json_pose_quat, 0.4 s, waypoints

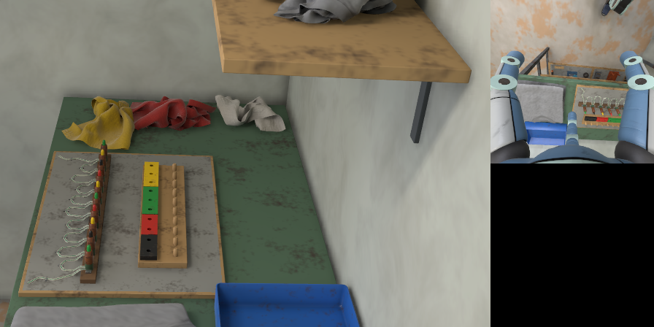R 393 -87 1068, 0 0 -100, 0 100 0, 142, tips 0 -82 147, 71 41 147, -71 41 147. Base. Camera 1299 -1026 1861, -24 83 -50, 94 32 8
{"arm": {"position": [0.393, -0.087, 1.068], "rotation": [0.001, 0.000, 1.000, 0.001], "gripper": 0.142, "thumb": [0.000, -0.082, 0.147], "index": [0.071, 0.041, 0.147], "middle": [-0.071, 0.041, 0.147]}, "base": [0.000, 0.000, 0.000]}

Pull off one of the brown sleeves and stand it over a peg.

{"arm": {"position": [0.396, -0.085, 1.067], "rotation": [0.000, 0.000, 1.000, 0.000]}, "base": [0.048, 0.044, 0.122]}
